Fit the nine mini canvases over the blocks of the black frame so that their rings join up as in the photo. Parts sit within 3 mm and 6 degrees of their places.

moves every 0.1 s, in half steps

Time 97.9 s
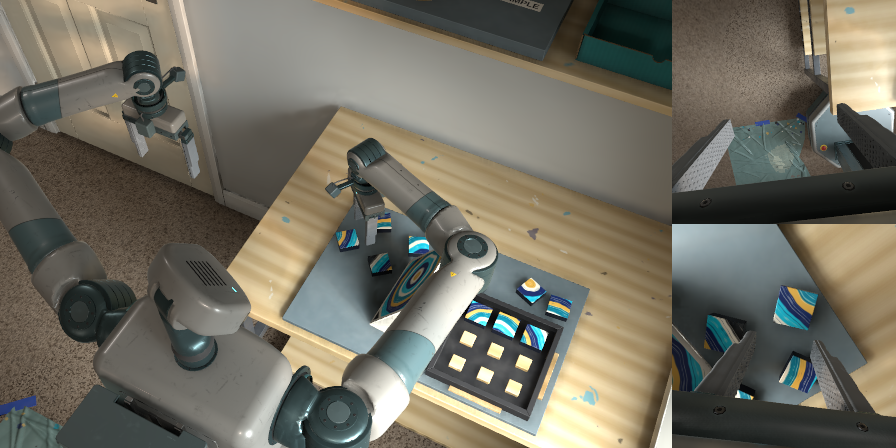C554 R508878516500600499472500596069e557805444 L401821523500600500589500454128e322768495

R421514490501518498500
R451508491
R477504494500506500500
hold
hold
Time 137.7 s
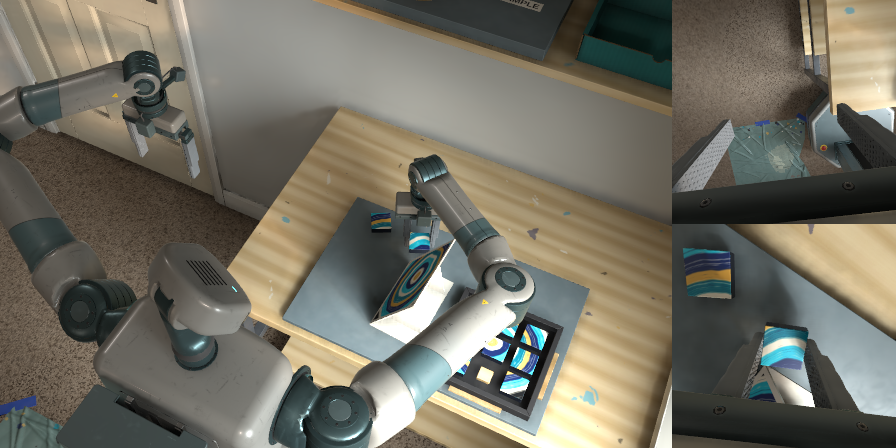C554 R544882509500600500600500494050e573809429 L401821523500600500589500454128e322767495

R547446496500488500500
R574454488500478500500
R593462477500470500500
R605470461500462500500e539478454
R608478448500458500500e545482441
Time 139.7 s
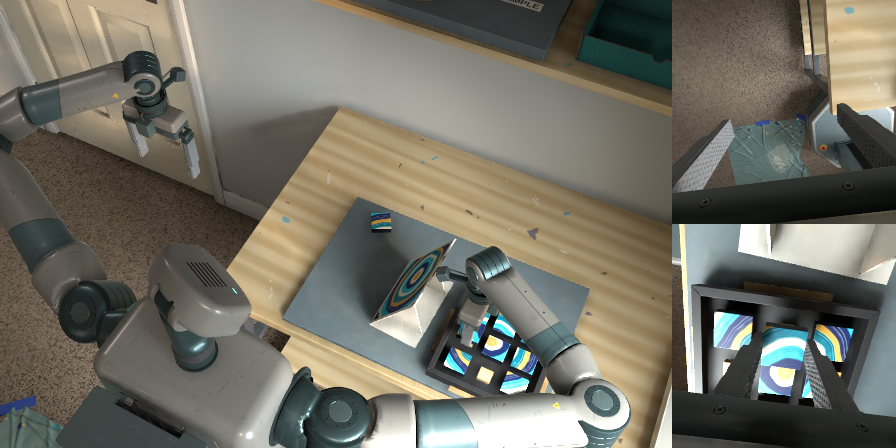C554 R568878446501600500547499588050e601803367 L401821523500600500589500454128e322767495

hold
hold
R501498498502500501500
hold
hold
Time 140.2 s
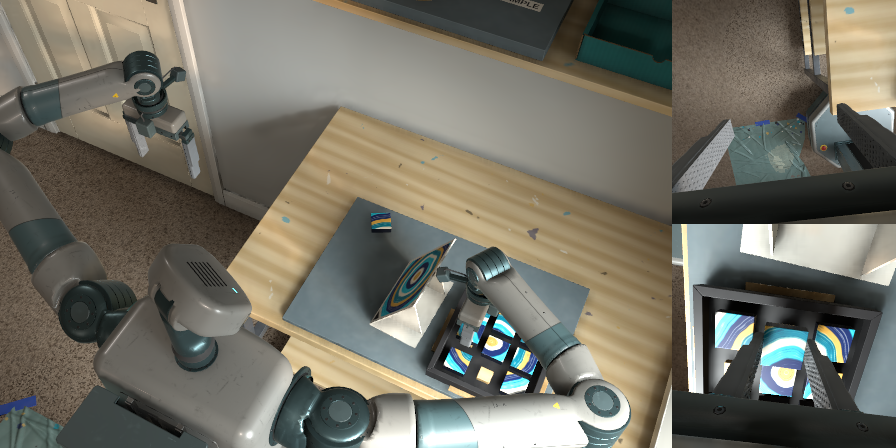C554 R568878445500600500547500588050e601803367 L401821523500600500589500454128e322767495

R498498499
R498504499
R498516499500498500500
R498526499
R498528499
R498524499
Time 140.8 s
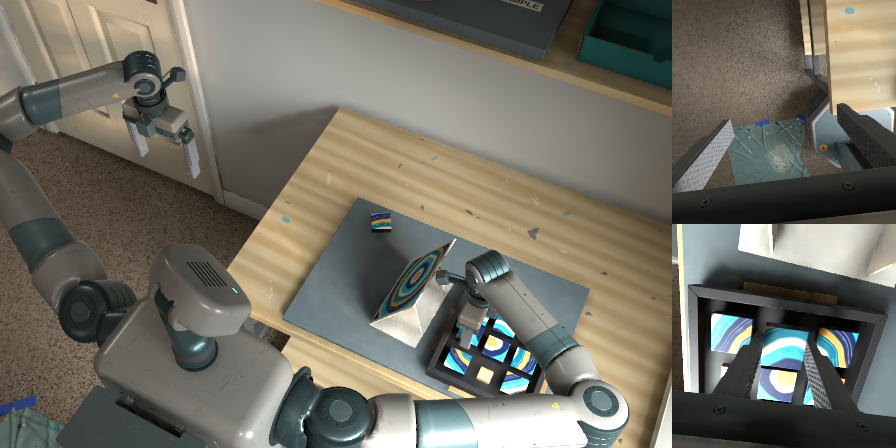C554 R568882446500600500546500589050e600804367 L401821523500600500589500454128e322767495

R498518499
R500514500
R500512500
hold
R500504497
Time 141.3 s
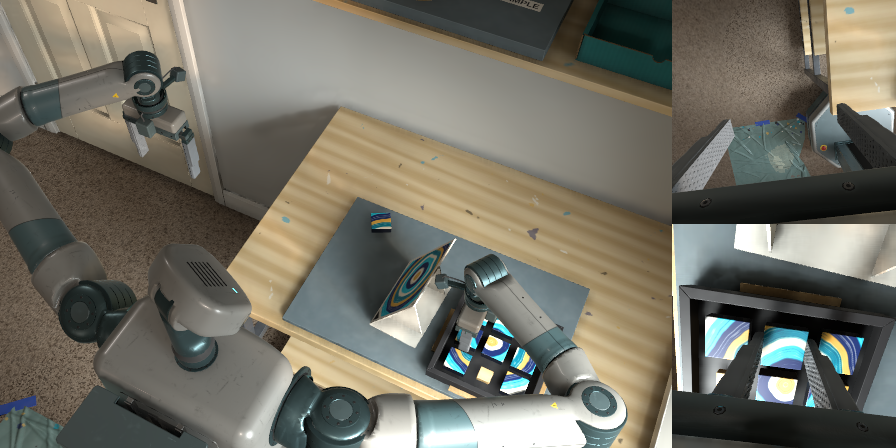C554 R568885446500600500546500589050e600806368 L401821523500600500589500454128e322767495

R500502497500500500510
R500500497500500500505
hold
hold
R498494499
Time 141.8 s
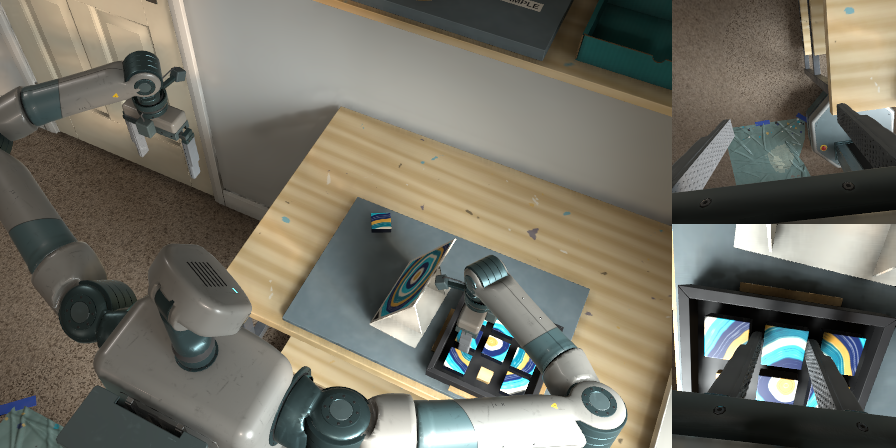C554 R568886446500600500546500589055e600806367 L401821523500600500589500454128e322767495

R498484499
R498470499
R498458499
R507452508500502500500
R517452527500506500500
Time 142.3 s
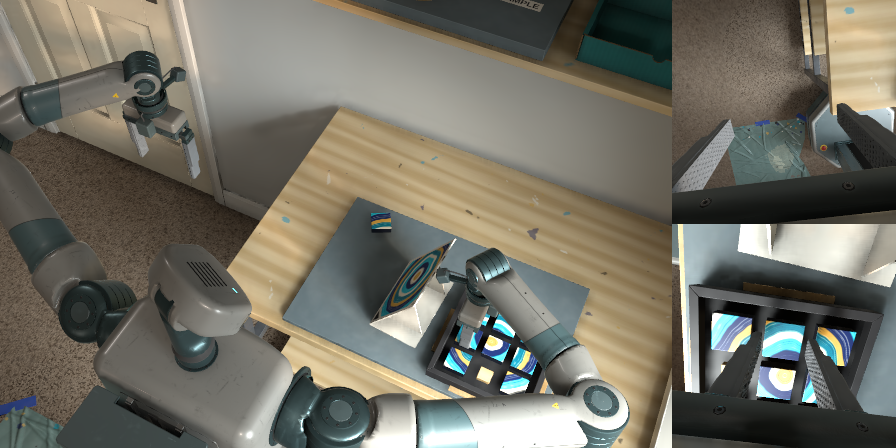C554 R568880446500600500546500589055e600804367 L401821523500600500589500454128e322767495

R530456552500512500500
R540462575500516500500
R545468595500522500514e488486582
R545474610500526500500e482490596
R540480622502530501500e476490606
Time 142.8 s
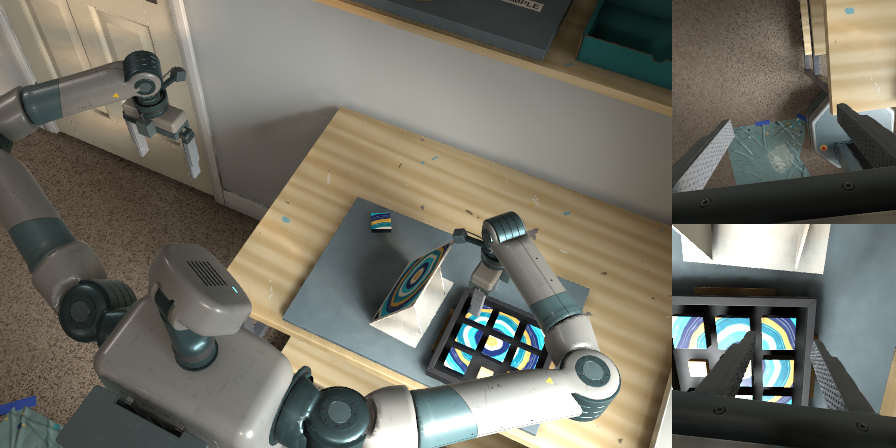C554 R576872462499600500557501582069e599801380 L401821523500600500589500454128e322767495

R531486630503534500500
R516490633503538500500
R499494635501540498500
R475500631501542498500
R448506622503544497500
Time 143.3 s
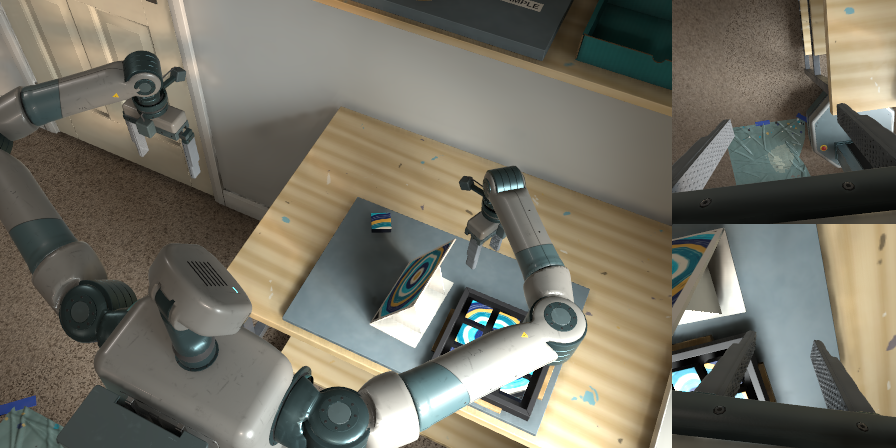C554 R579870491498600500577501564069e590801406 L401821523500600500589500454128e322768495

R420510613503546497500
R397514602503546497500e425510609
R381516594501546498500e418508609
R370518583501544498500e417512597
R363518575500542500500e413514589
